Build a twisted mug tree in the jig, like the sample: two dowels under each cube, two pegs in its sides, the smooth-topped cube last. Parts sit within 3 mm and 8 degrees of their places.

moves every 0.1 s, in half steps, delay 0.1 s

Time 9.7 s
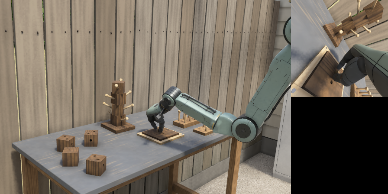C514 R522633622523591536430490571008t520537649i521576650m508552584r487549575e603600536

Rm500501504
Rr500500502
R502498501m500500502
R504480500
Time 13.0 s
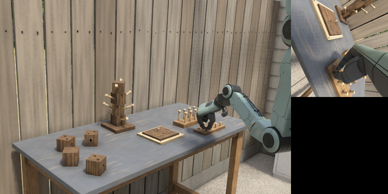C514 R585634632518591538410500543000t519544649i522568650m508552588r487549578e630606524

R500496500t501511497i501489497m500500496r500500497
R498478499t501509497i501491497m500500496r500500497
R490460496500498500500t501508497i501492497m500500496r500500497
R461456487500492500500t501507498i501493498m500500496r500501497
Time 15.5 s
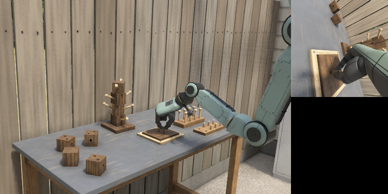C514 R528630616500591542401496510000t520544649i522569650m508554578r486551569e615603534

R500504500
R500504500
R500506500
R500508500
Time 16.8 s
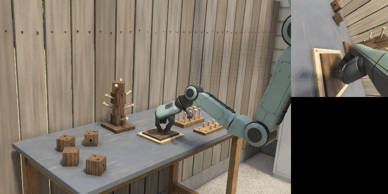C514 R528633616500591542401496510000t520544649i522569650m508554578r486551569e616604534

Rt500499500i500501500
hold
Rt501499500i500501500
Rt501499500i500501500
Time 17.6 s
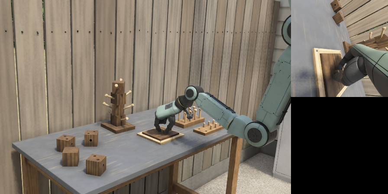C514 R528634616500591542401495510007t520538649i521575650m508553581r486550572e616604534

Rm499501504r500499505
Rr500499504
Rm500500503
R500496500t500498500i500502500
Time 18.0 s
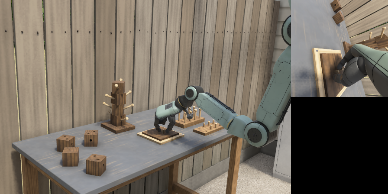C514 R528634616500591542401495510009t520536649i521576650m508554586r486548579e616604534

R498480499t500495500i499505500m500500502
R492462495500498500500t500492500i499508500
R466454483t500490500i499510500m500499501
R438454475498496499500t500489500i499511500m500499501
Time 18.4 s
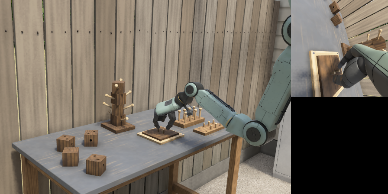C514 R526628615500591542401495509019t519530649i520582650m508554588r486548579e615603534

R418466468497494498500t500489500i499511500m500499501
R409482465497494498500t500489500i500511500
R404490464497494498500t500489500i500511500m500500501
R406490465497494501500t500491500i500509500
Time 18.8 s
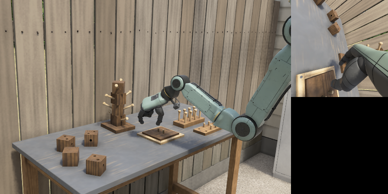C514 R508622608500592540400497505039t519516649i519597650m508553589r486548579e604600539

R406488465497494501500t500494500
R407490464497496501500
R406492465497496501500
R405494467497494501500
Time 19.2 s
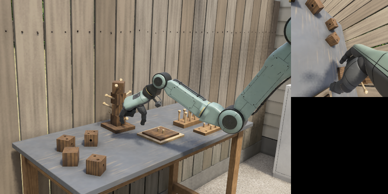C514 R487620600499592538400498502050t519509649i519603650m508553590r486548579e590594541

R406494465497492501500
R406494465497494501500
R406494465497494501500
R406496465497494501500
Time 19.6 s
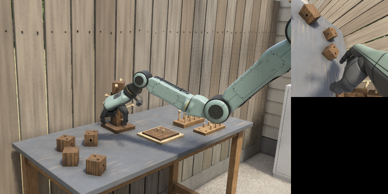C514 R468619593499593536400499498050t519509649i519604650m508553590r486548579e575584543

R414502468497496501500
R424510474499496502500
R440518479499496502500
R456528487499496502500
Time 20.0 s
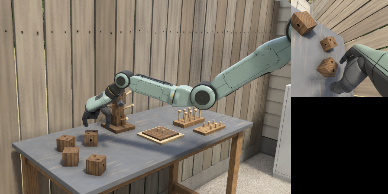C514 R447620586499594535400501494050t519509649i519604650m508553590r486549579e560571543

R474526493
hold
hold
hold
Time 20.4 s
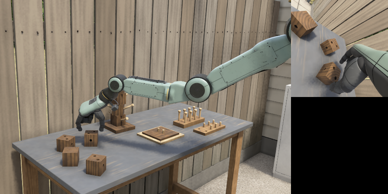C514 R442624584498594534400500493050t519509649i519604650m508553590r486548579e555564543

R502502501
R500504500t500501500i500498500
R500512500t500504500i500495500
R502520501
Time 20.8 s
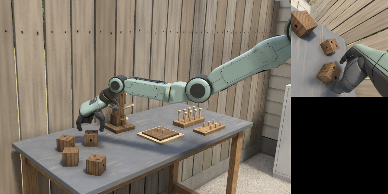C514 R442624584497594534400500493049t519509649i519602650m508553590r486548579e555564543

R502526501t500504500i500495500
R500526500500498500500t500503500i500495500
R500522500t500504500i500495500
R500516500500500500500t500504500i500495500
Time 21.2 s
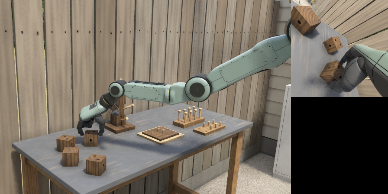C514 R443630584497594534400500492041t519514649i519596650m508553590r486549579e555563543

Rt500504500i500495500
R500500500t500504500i500495500
Rt500499500i500499500
Rt501506499i501493499m500500499r500500499
Rt501514498i502486498m500499496r500500496
Rt501520497i502481497
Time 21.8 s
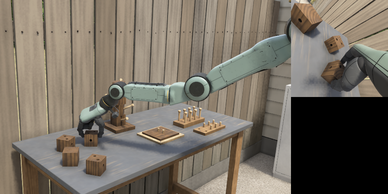C514 R443632584497594534400500493036t519517649i519591650m508553589r486549579e554563543

Rm500500496r500500496
Rt501521497i502480496m500500496r500500497
Rm500500496r500501497
Rm500500496r500501497
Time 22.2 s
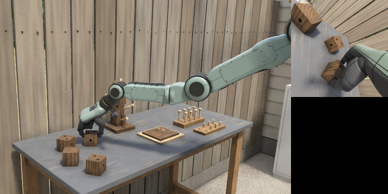C514 R443632584497594534400500492034t520518649i519590650m508552584r486549574e554563543

R502496501
R508480503500502500500m500500496r500501497
R515464507500506500500
R532462513500510500500i503480496m500501497r500501497
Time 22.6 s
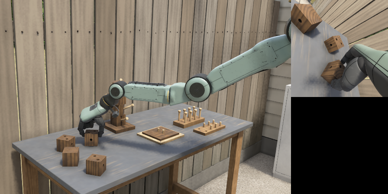C514 R443630585498594534400500493033t520518649i519590650m508552579r486550571e555564543

R549468519500514500500
R561472524500518500500
R572478533500522500500
R583484540498526499500
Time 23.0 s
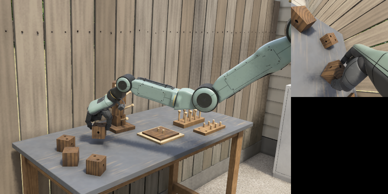C514 R453622588500594534400499503034t520518649i519590650m508553577r486551568e563574542

R591486543499528497500
R591486543501528498500
R590486541501530498500
R591486540499530497500
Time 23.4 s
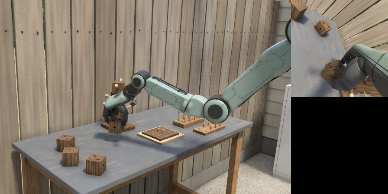C514 R473619597507594533403499523034t520518649i519590650m508553577r486551568e575585541

R591488543499528497500
R591490543499528497500
R591490543499528497500
R590488544501528498500
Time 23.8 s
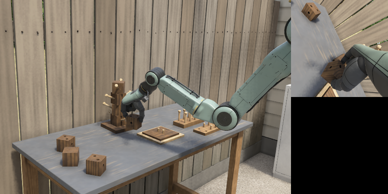C514 R493616606514594530410499543034t520518649i519590650m508553577r486551568e585591541

R590488544501530498500
R590494541499530497500
R585510538499528497500
R573526534501524498500
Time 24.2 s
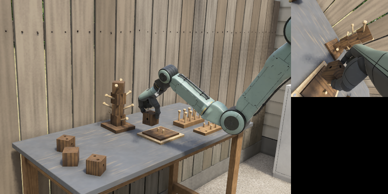C514 R513614615520594526421499562034t520518649i519590650m508553577r486551568e593595542

R546534521501514498500
R518532509501506498500
R503520502t500520497m500501499r500501499
hold
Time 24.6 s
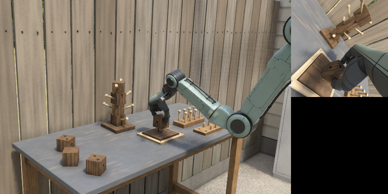C514 R524620619523594524429500571034t520518649i519590650m508553577r486551568e599598540

hold
hold
hold
R500502500500502500500
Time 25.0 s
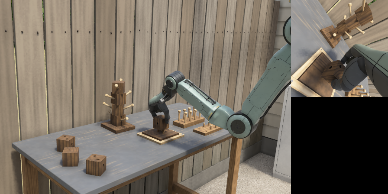C514 R524621619524594524429500571034t519518649i519590650m508554576r486552567e599598540

R500504500499502502500
R500504500
R503504499
R501504498
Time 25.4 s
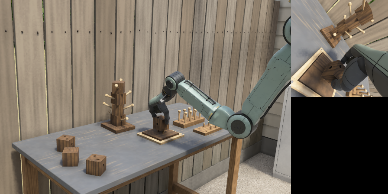C514 R524622619523594523430500571034t519518649i519590650m508554576r486552567e600598540

R500504500
R500506500
R500506500
R500506500
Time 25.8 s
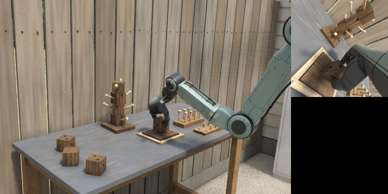C514 R524623619524594523430500571034t519518649i519590650m508554576r486552567e600598540

R500508500
R500510500
R500510500
R500508500
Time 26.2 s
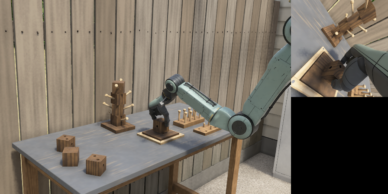C514 R524625619523594523430500571034t519518649i519590650m508554576r486552567e600598540

R501508498
hold
hold
Ri503481496
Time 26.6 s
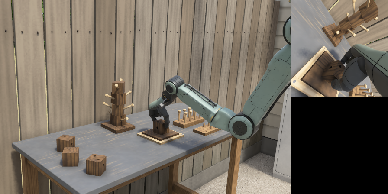C514 R524627619524594523430500571034t519518649i519590650m508554576r486552567e601599539

R499500502t500509499i501491499
R499502502t500499500i499500500
Ri500501500
hold
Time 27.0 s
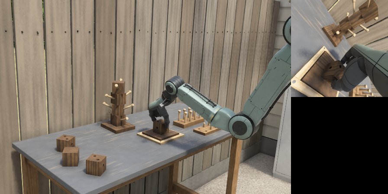C514 R524627620523594523430500571037t519517649i519591650m508554576r486552567e601599539

Rt500499500i500501500
Ri500501500
Rt500495500i500506500m500500501r500499501
Rt500493500i500509500m500499506r500498506
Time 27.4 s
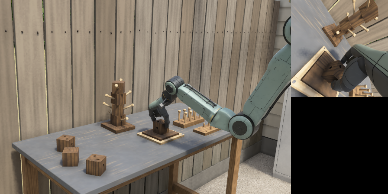C514 R524627619523594523430500571039t519515649i519593650m508554576r486552567e601599539

Rt501495500i500508500m500498509r500497509
Rt501498500m500498509r501497508
R500496500t501503500i501498500m500500508r500499507
R500480500t500507500i500493500
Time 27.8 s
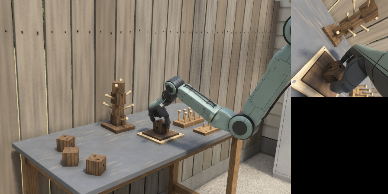C514 R524627619523594523430500571048t519510649i519601650m508552586r487548576e601599539

R502460501t500510500i500490500
R511450516503492499500t500511500i500490500
R523450535504480498500t500511500i500490500
R535466550504472498500t500510500i501489500
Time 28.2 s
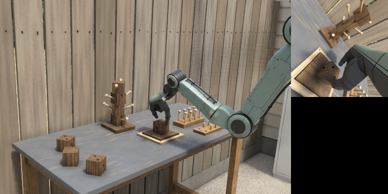C514 R526618622523594526427499568031t520521649i520590650m508553589r486548580e600598541

R540484560507466497500t500510500i500495500
R544492565508464498500t500503500i500495500
R543492564508466498500t500504500i500496500
R543492564507466497500t500502499i500496499
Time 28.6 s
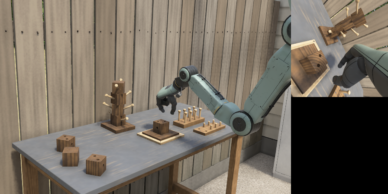C514 R534614636516592536412498547017t519531649i520582650m508553589r486548580e605598546

R543494564507464497500t501509498i502491498m500500498r500500498
R543498564508464498500t500500499i500499500m500500501r501500500
R543500564508464498500t500504499i500496499m500500499r500500499
R544500565509464496500t500508498i501492498m500500496r500500497
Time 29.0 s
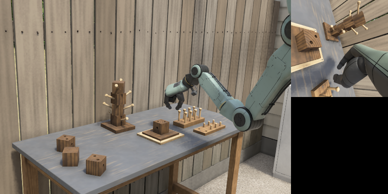C514 R543613650507589544402498521010t520535648i521576649m508553589r487548579e609596554

R544504562507466497500t501510498i502490497m500500496
R536518555507470497500t500495502i499506502m500500502r500500502
R527534543506476499500m500499504
R516542524503486499500t499492502m500500503
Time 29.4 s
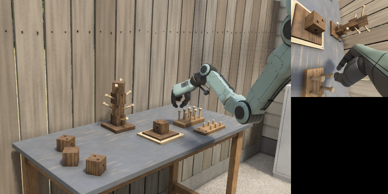C514 R552616663498587550400499496005t520539648i521573649m508553587r486548578e613592564

R505536508
R501522498
hold
hold
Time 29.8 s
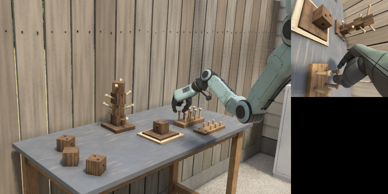C514 R553622665496587550400500492012t519534649i521578650m508553589r486548580e615592566

hold
R497500501t500502500i500497500
R497502501t500506500i501494500
Ri501494500
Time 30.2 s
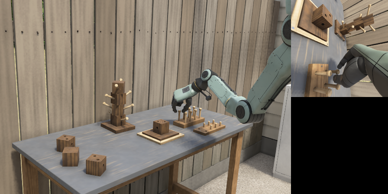C514 R553622665496586550400500492011t519535649i521577650m508553589r486548580e615592566

Rt500505500i501494500
Rt500504500i501494500
Rt500501499i500497499
Rt501506498i501494497m500500499r500500498
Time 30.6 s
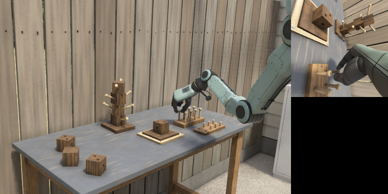C514 R553622665496586550400500492003t519539649i522571651m508553589r486548580e615592566

Rt501511496i501490496m500500496r500500496
Rt502513496i502489496
Rm500500496r500500496
R500496500t501510497m500500496r500500497
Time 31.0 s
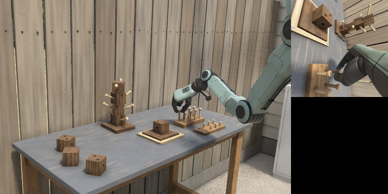C514 R553622665496586550400500492002t520541648i522570650m508553586r486548576e615592566

R500480500t501508498i501491498m500500496r500500497
R501464498498500499500t501507498i501493498m500500496r500501497
R500454493492500505500t501506498m500500496r500501497
R500456488487500513500t501506499i501494498m500500496r500501497
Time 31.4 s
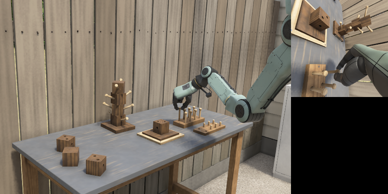C514 R553617665496587549400499492002t519540648i522570650m508553580r486549572e614591567

R501472484481500519500t501506499r500501497
R500488481476500523500t501506499i500495499m500501498r500501498
R500498481475500525500r500501499
R500504481477500526500m500501500r500501500
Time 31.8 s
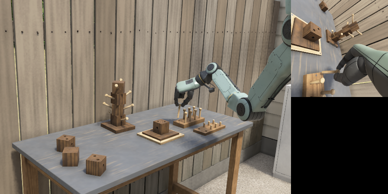C514 R552612660482592536402483494003t519540648i522570650m508554577r486550568e616590569

R500508481477500526500i501495498m500500501r500500501
R500508481475500525500
R500508481475502525500
R500510481475500525500t501505499m500500501
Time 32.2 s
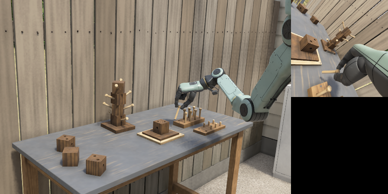C514 R551613656464591519407464499003t519540648i522570650m508554577r486551569e620591569

R500510481475500525500
R500510481477500526500r500500501
R500512481477500526500
R500512481475500525500
